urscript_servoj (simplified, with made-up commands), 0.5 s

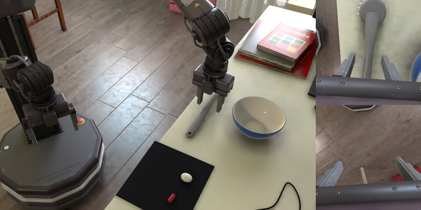R joints 15 -7 -40 90 17 -107 24, 442 38 780, 0 0 -100, 0 100 0, 110. L joints 91 44 -126 45 -64 24 36, 569 495 799, 0 1 -100, 87 49 0, 55. Torso joints 690. Camera 1112 22 1474, -63 34 -70, 47 88 0
right: servoj([0.2682, -0.1169, -0.6989, 1.5732, 0.2933, -1.8633, 0.4208])
right: rq_move(0)
left: servoj([1.5902, 0.7650, -2.1924, 0.7846, -1.1215, 0.4192, 0.6247])
left: rq_move(127)
set_torso([0.690])

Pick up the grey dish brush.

right: servoj([0.2686, -0.0320, -0.7785, 1.6542, 0.1773, -1.7548, 0.2937])
right: rq_move(88)
left: servoj([1.5879, 0.7610, -2.1936, 0.7771, -1.1228, 0.4261, 0.6216])
left: rq_move(215)
